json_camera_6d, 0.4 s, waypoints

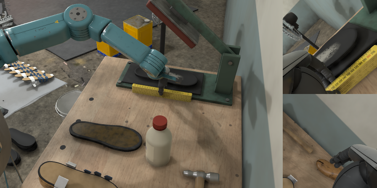R -147 250 442, 0 75 66, 97 17 -19, 96, tips 15 -12 123, 21 106 124, 4 106 125. L 80 -16 1063, 0 75 66, -25 64 -72, 12, tips 15 -33 124, 21 -60 125, 4 -61 124. Camera 726, 0 -75 -66
{"right": {"position": [-0.147, 0.250, 0.442], "rotation": [0.257, -0.643, 0.721, 0.966, 0.168, -0.195], "gripper": 0.096, "thumb": [0.015, -0.012, 0.123], "index": [0.021, 0.106, 0.124], "middle": [0.004, 0.106, 0.125]}, "left": {"position": [0.080, -0.016, 1.063], "rotation": [0.969, 0.163, -0.188, -0.249, 0.644, -0.723], "gripper": 0.012, "thumb": [0.015, -0.033, 0.124], "index": [0.021, -0.060, 0.125], "middle": [0.004, -0.061, 0.124]}}

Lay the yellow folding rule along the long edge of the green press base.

{"right": {"position": [-0.147, 0.250, 0.442], "rotation": [0.257, -0.643, 0.722, 0.966, 0.167, -0.195], "gripper": 0.096, "thumb": [0.015, -0.012, 0.123], "index": [0.021, 0.106, 0.124], "middle": [0.004, 0.106, 0.125]}, "left": {"position": [0.080, -0.016, 1.065], "rotation": [0.969, 0.162, -0.186, -0.247, 0.645, -0.723], "gripper": 0.019, "thumb": [0.015, -0.030, 0.124], "index": [0.021, -0.064, 0.125], "middle": [0.004, -0.064, 0.124]}}
